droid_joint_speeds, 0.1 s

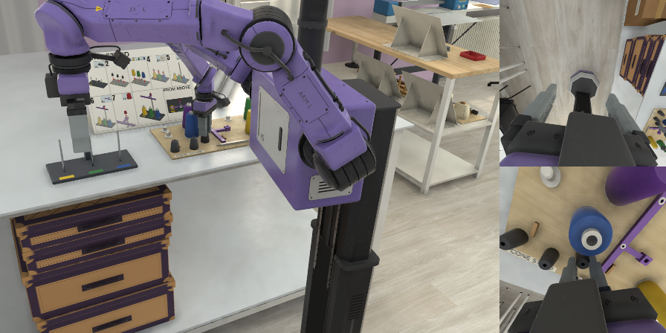R joints 122 26 -69 116 89 -55 -76, 147 -608 931, 0 0 -100, -63 -77 0, 24. L joints 151 -4 19 63 28 -107 53, 555 114 1288, 0 0 -100, 0 -100 0, 94. Torso joints 824. Base. Camera 532 1013 1689, -29 -83 -48, -95 31 4

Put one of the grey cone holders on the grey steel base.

[0.11, -0.18, -0.18, 0.09, -0.11, -0.16, 0.16, 1.00, 0.00, 0.00, 0.00, 0.00, 0.00, 0.00, 0.00, 0.00, 0.001, 0.000, 0.000, 0.00]
